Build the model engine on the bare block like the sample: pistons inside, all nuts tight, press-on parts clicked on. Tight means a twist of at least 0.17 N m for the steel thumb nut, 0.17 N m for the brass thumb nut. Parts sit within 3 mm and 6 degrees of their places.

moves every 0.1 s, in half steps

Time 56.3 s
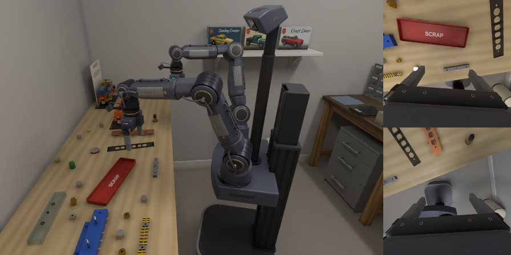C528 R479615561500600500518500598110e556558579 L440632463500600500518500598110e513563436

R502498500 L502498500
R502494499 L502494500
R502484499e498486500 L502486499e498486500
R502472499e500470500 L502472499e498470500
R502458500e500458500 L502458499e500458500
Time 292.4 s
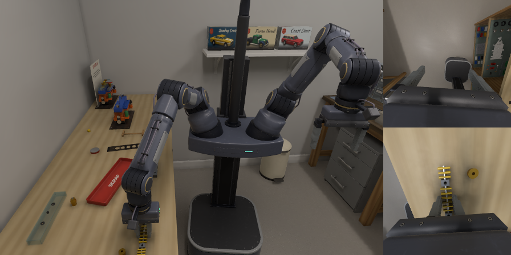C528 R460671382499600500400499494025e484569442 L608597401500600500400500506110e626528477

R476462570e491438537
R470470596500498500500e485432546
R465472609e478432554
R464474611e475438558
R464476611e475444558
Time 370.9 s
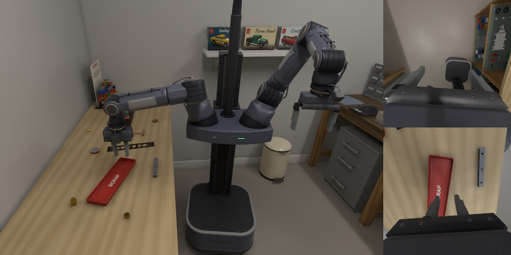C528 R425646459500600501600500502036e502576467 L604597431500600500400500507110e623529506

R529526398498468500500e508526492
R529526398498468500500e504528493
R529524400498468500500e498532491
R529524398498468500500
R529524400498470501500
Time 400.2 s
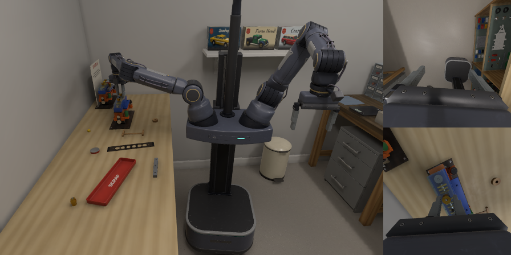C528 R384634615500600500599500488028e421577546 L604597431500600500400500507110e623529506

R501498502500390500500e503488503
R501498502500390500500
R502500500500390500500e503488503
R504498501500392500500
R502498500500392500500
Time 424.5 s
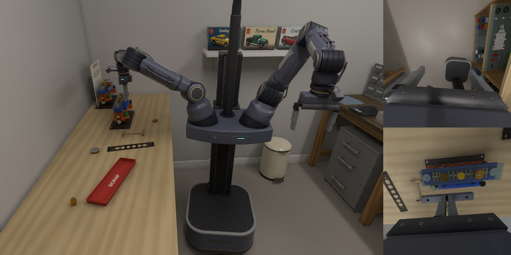C528 R398627598500600499490501599004e432559529 L604597431500600500400500507110e623529506

R478480556
R488488530
hold
hold
hold
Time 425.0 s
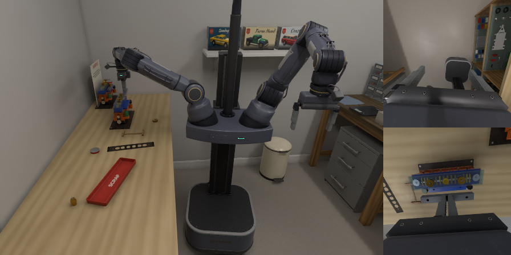C528 R394625605500600499490501599004e429560536 L604597431500600500400500507110e623529506

hold
hold
R504498501
hold
R504498501
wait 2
R501522502500498500500
R503544503
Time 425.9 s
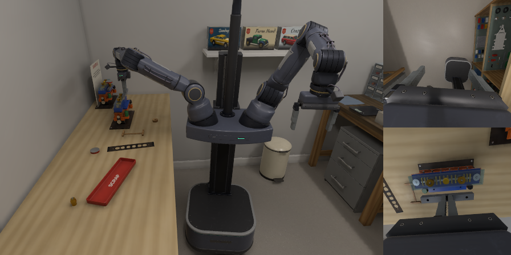C528 R394626605500600499489501599004e429561536 L604597431500600500400500507110e623529506

R504556501
R504554501e487528495
R502546500
R501536502
R501526502
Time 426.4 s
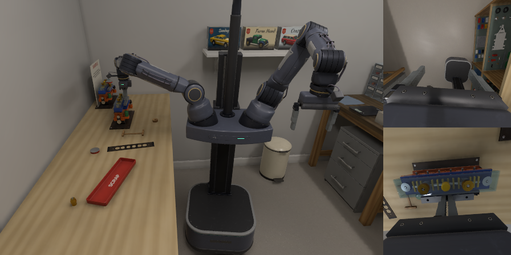C528 R395639605500600499489501599004e426567536 L604597431500600500400500507110e623529506

R501520502
hold
hold
hold
hold
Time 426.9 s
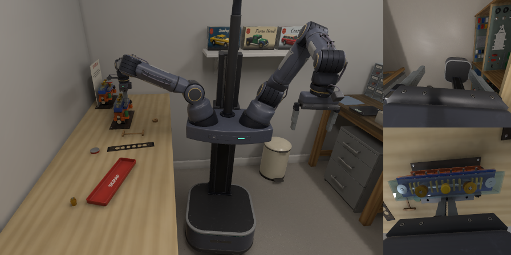C528 R394642605500600500489500599004e426568536 L604597431500600500400500507110e623529506

R504510501
R504514501
R502514500
hold
hold
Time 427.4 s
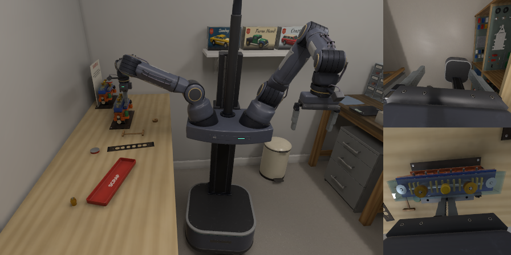C528 R394642605499600500489500599004e426568536 L604597431500600500400500507110e623529506

hold
R501506502
R501500502
R501498502
R503498503500500500510
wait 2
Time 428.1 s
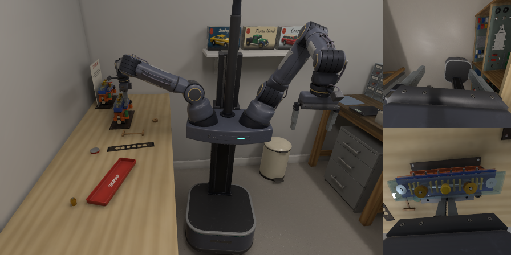C528 R394642605500600500489500599004e426567536 L604597431500600500400500507110e623529506

hold
hold
hold
R502494500
R502474500
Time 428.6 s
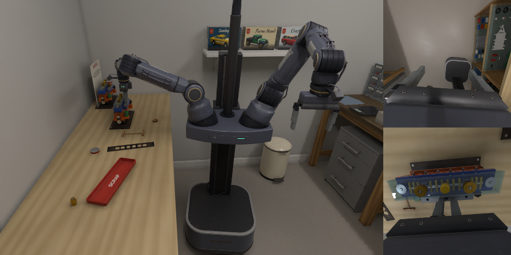C528 R395641605500600500489500599014e426567536 L604597431500600500400500507110e623529506

R501450494500498500521e510482494
R500436467500496502500e521468472
R497440435499492504500e535456449
R498462409499490506500e543454434
R499490397499490506500e545464427
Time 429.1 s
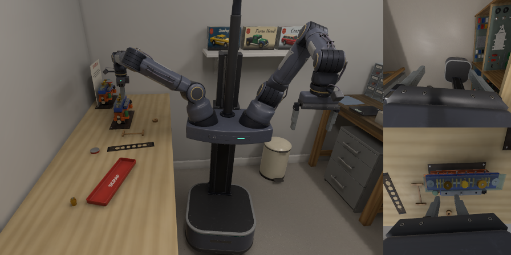C528 R394629590497600499483500599035e433558526 L604597431500600500400500507110e623529506

R498508390497488505500e545474427
R498516392497488505500e544482433
R496518392497488505500e545484437
R496518394497488505500e546488441
R497518394497488505500e545494443
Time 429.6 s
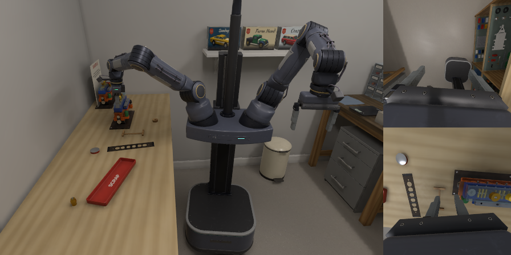C528 R393634561492600496472501596035e445553508 L604597431500600500400500507110e623529506

R498518392497488505500e547496446
R498518392497488505500e546498449
R498518392495490505500e545502451
R496518390495488505500e543506453
R496518390496488507500e544508455
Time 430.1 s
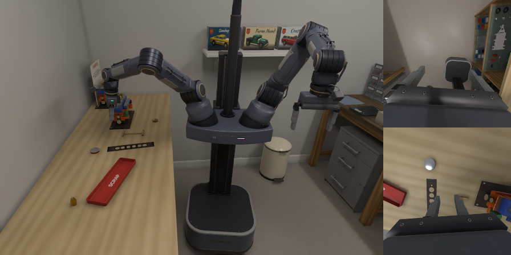C528 R392639532488599492462503592035e457553495 L604597431500600500400500507110e623529506

R498518392496488507500e543508459
R497518394497488505500e538512462
R496516392497488505500e536514464
R498518392497490505500e535516466
R496518390494488507500e533520467
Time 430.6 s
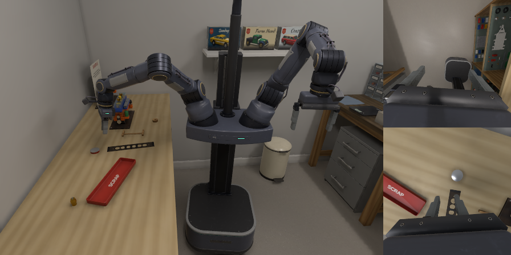C528 R391643506484598489454503589035e468556485 L604597431500600500400500507110e623529506

R498518390494488507500e531524468
R496516390496488507500e528524470
R496516392497488505500e523526473
R496518392497488505500e519530474
R498518392497488505500e516532475
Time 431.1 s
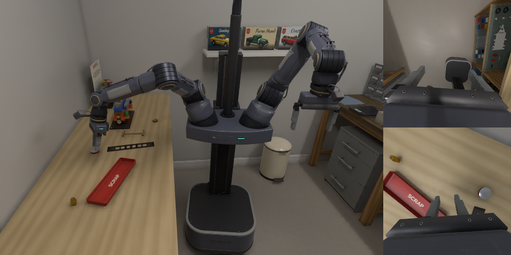C528 R390649474480597483443502582035e474563477 L604597431500600500400500507110e623529506

R498516390496488507500e516534475
R498516390496488507500e512538476
R496518392496490507500e505540479
R496518390495488505500e500544482
R496516392495488505500e496548483
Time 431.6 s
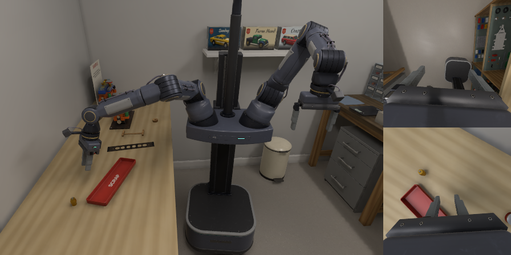C528 R390654444477595478435502576035e477574471 L604597431500600500400500507110e623529506

R497516394496488507500
R497516394496488507500
R497516396497490505500
R496512417497492505500
R498508442497494503500e484542498
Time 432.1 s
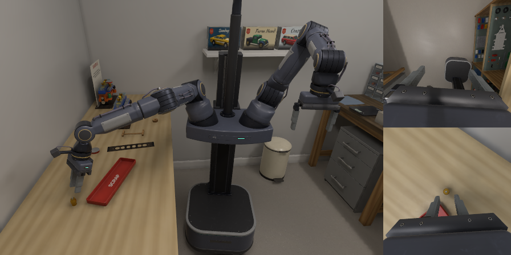C528 R389658419475593474428500570035e473586469 L604597431500600500400500507110e623528507

R499502473497496503500e492524498
R500500492498498501500
hold
hold
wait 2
R500496502
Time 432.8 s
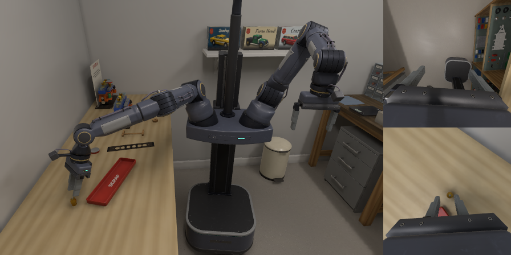C528 R389659416475593473427500569035e472589469 L604597431500600500400500507110e623529507

R499496504
hold
hold
hold
R492512500
R484528498
